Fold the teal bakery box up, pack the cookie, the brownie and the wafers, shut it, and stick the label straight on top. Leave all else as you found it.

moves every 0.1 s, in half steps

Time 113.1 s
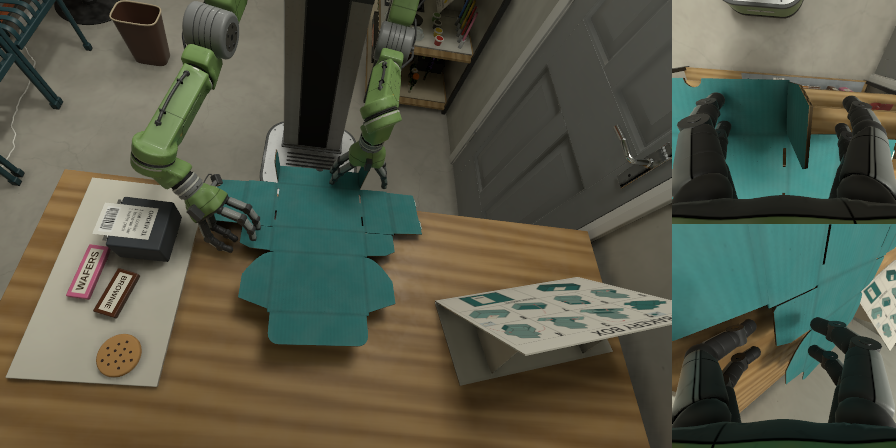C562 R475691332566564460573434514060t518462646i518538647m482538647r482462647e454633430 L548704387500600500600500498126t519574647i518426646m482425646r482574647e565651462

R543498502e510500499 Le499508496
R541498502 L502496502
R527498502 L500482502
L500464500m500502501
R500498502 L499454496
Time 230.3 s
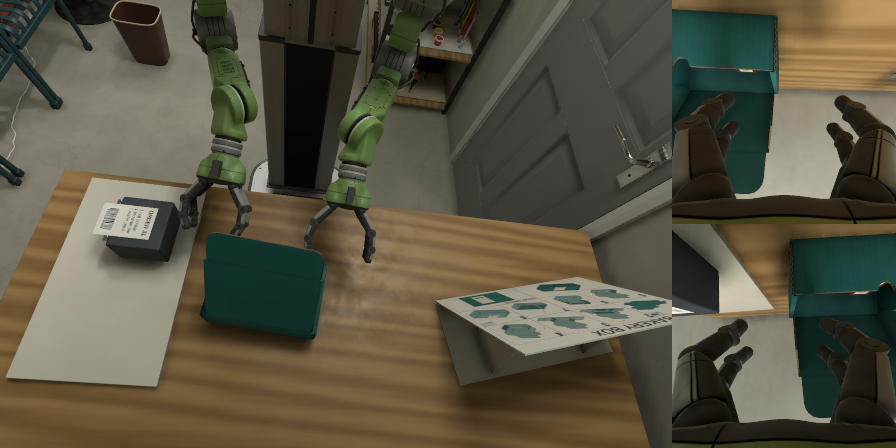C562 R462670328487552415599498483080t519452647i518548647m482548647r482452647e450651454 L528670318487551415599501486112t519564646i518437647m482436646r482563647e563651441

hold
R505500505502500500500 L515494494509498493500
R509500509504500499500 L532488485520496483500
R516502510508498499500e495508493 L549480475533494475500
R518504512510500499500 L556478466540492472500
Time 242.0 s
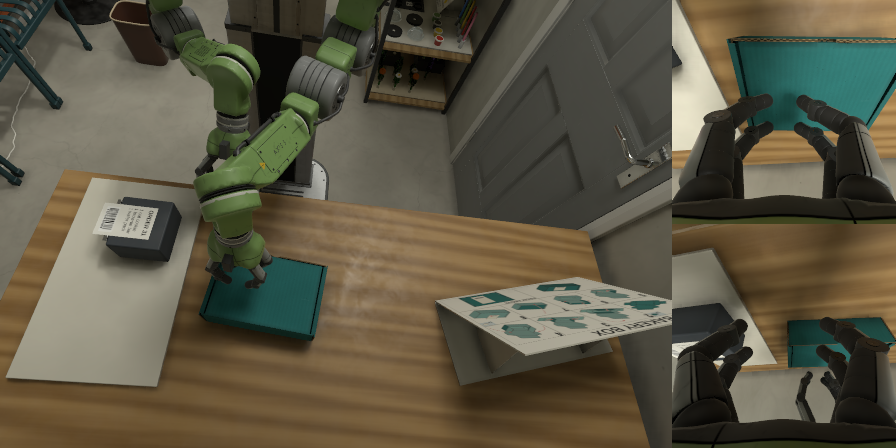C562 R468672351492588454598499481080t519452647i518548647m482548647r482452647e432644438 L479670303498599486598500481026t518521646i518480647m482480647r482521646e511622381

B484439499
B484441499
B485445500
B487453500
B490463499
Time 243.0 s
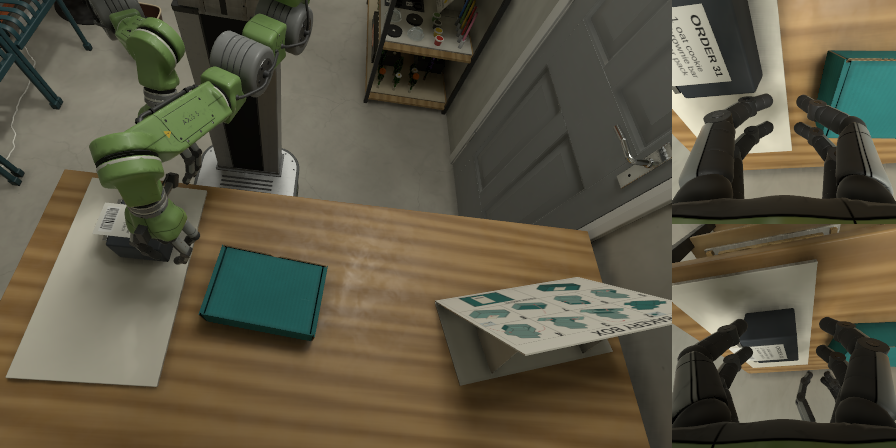C562 R433672362492589454598500481080t519452647i518548647m482548647r482452647e397644450 L444670314498599487598500481026t518521646i518480647m482480647r482521646e476622393

hold
hold
hold
hold
hold
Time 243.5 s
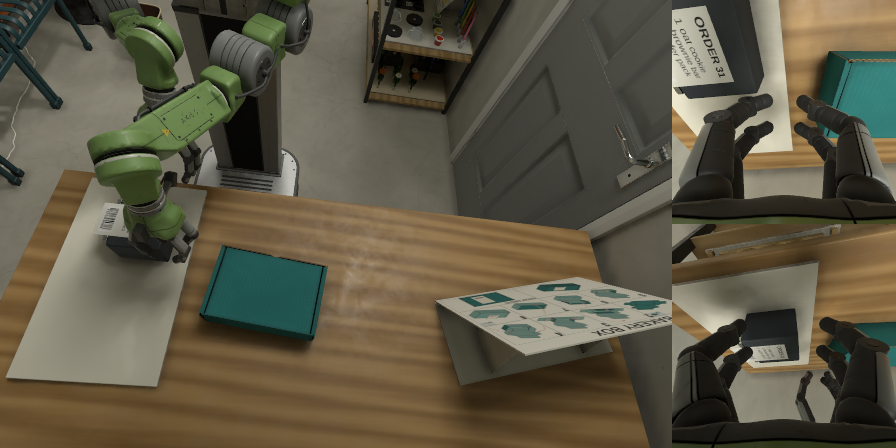C562 R432672362492588454598499481080t519452647i518548647m482548647r482452647e397644450 L443670315498599486598500481026t518521646i518480647m482480647r482521646e476622393

hold
hold
R492496489503498492500t500503500i500497500m500497500r500503500 L520496511496510499500t500497500i500504500m500504500r500497500
R480492473505494481500t500509500i500491500m500491500r500509500 L541494520492522497500t500495500i500505500m500505500r500495500
R465486453509488466500t500511500i500488500m500488500r500512500 L569492532487536494500i500505500m500505500
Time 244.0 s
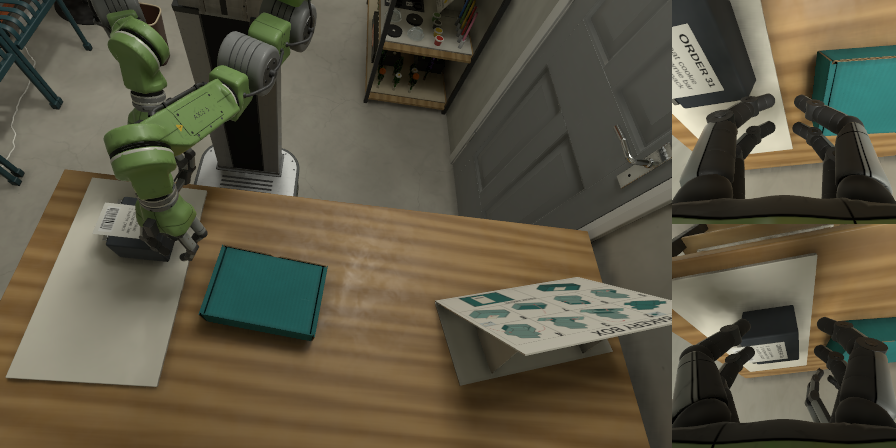C562 R430671358501590457598491484070t519457647i518543647m482543647r482457647e397644450 L449670317497598483596498471019t518518646i518483647m482483647r482518646e478624396

R456482436512484456500t500510500i500488500m500488500r500512500 L589490540484546490500t500495500i500504500m500504500r500495500
R448478421514484445500t500511500i500488500m500488500r500512500 L602490546482552486500t500494498i500510497m500509497r500491497
R443478413514482441500t500511500i500488500m500488500r500512500 L604490545482554485500t500499500i500502500m500502500r500499500
R438478410511482440500t500512500i500488500m500488500r500512500 L603490543482552485500t500495498i500508497m500508497r500493497
R437480414511482438500t500503499i500496499m500496499r500504499 L595490541484548484500t500501501i500497501m500497501r500502501
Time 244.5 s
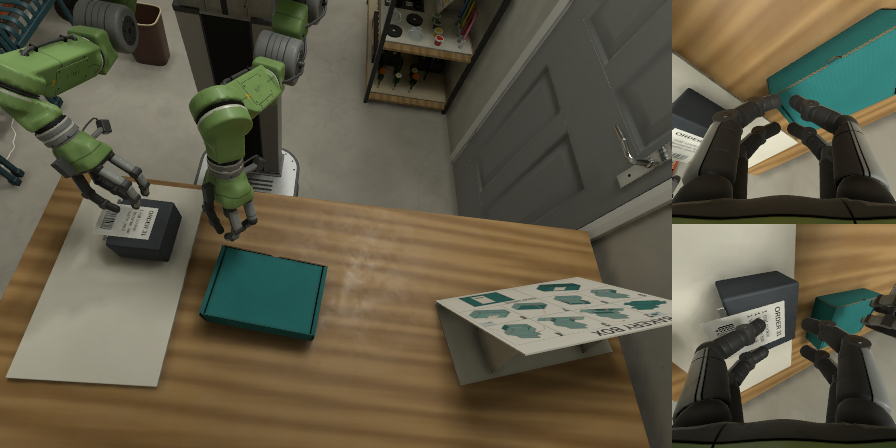C562 R418666337550582472584446495036t519474647i518526647m482526647r482474647e397639431 L474667327497595468573480434006t518512645i518490645m482490645r482511645e491635416

R432488435511484440500t500512497i500483495m500483495r500517495 L574492534486538486500t500501501i500497501r500502501
R425500460509484440500t500504500i500496500m500496500r500504500 L552496525490526487500
R418516492507484440500t500506499i500491498m500491498r500508498 L526498514495514493500
R411526515507486440500t500514495i500480492m500480493r500519493
R417530526506488447500t500501500i500498500m500498500r500502500
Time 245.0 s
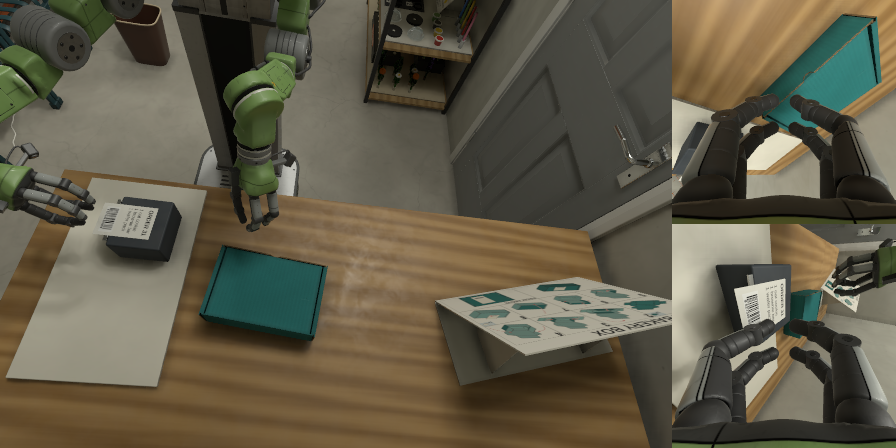C562 R398668332588545488545411498006t519487643i518509642m482509642r482490642e380633409 L483666331497592462559471425011t518514647i518487647m482486646r482514646e495639425

R433528524503490455500t500496502i500507503m500507503r500494503e435496457 Le499498496
R462532518504494469500r500487505 L502500502
R490540512503496481500i500509503
R513542506501498492500
R523542503
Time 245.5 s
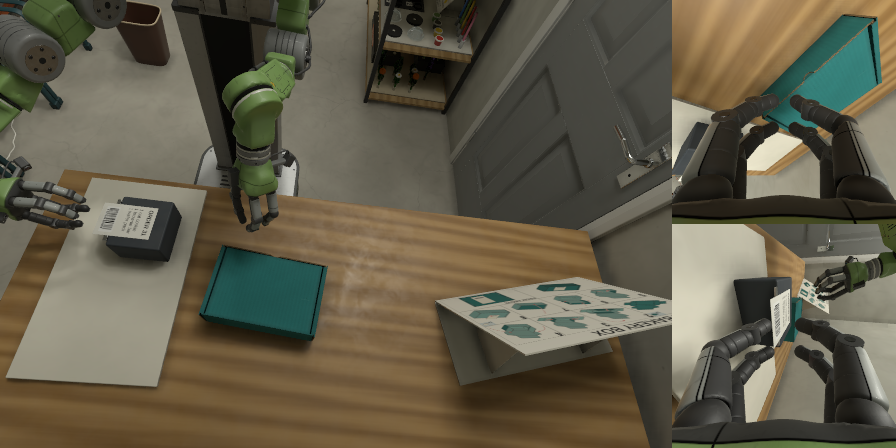C562 R392677335596525493525403498025t519479646i518520647m482520647r482480646e370634402 L483666331497593462559471425011t518514647i518486647m482486646r482514646e495639425

R516528502
hold
hold
R502498502
R505498503t500502500i500497500m500497500r500502500
R513500504t500503499i500495498m500495498r500504499
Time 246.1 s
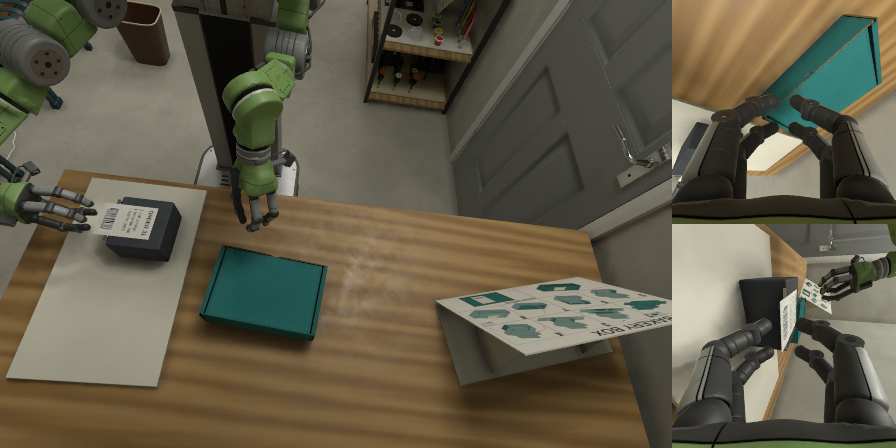C562 R393680335596526493526403498026t519479646i518521647m482521647r482479646e371636402 L483666331497593462559471425011t518514647i518486647m482486646r482514646e495639425

R521502503500502500500t500512496i500482493m500483494r500516494
R527504504t500502500i500498500m500498500r500502500
R527504504500502500500t500507498i500490497m500490497r500510497
R527504504500502500500t500496502i500507503m500507503r500494503
R523504503
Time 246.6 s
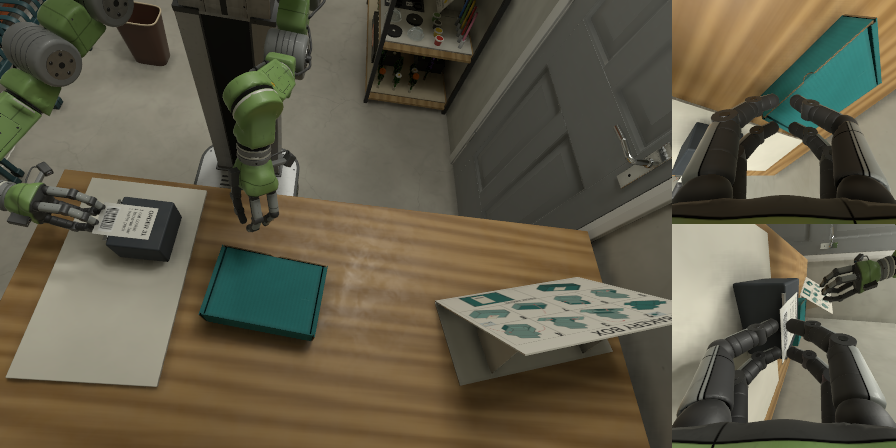C562 R399681336596526491526403498007t519487644i518510644m482510644r482489644e375639405 L483666331497593462559471425011t518514647i518486647m482486646r482514646e495639425

R515502504500502500500t500496502i500507503
R507500503
Rr500499501
hold
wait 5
Rt500505500i500495500m500496500r500505500
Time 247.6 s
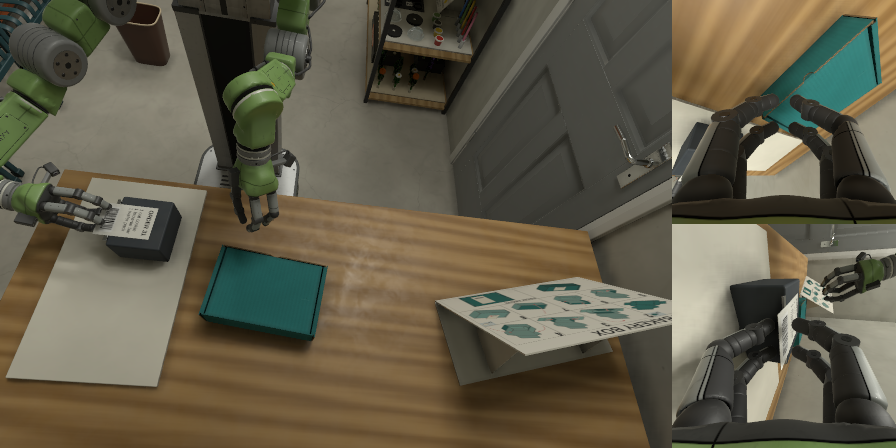C562 R401682336596526491526403497018t519483646i518517647m482517646r482483647e376640406 L483666331497593462559471425011t518514647i518486647m482486646r482514646e495639425

hold
Rt500505500i500494500m500496500r500506500
Rt500505500i500494500m500496500r500506500
Rt500505500i500494500m500496500r500506500
Rt500505500i500494500m500496500r500506500
